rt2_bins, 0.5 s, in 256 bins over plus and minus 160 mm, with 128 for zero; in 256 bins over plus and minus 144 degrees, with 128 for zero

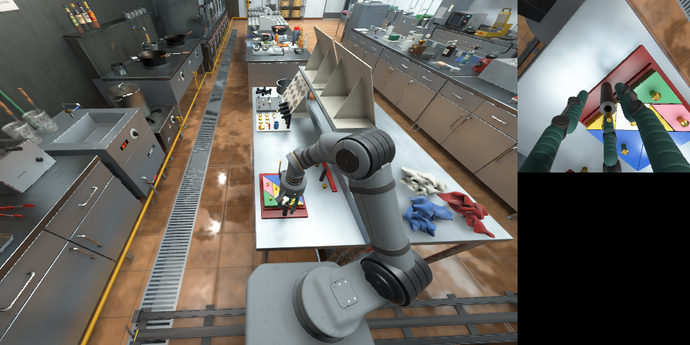R 431 21 929, 0 1 -100, 1 100 1, 52. Base. Camera 18 166 1636, 66 -2 -75, -3 -100 0

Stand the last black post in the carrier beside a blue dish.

0 141 116 175 128 127 128 152 128 128 128
